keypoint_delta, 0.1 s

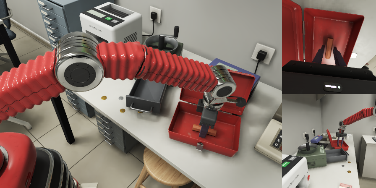R 242 707 550, 4 99 13, -35 13 -93, 38. Camera 1479, 0 68 73, 100 0 0

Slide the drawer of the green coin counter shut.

R500498499502500505498501497
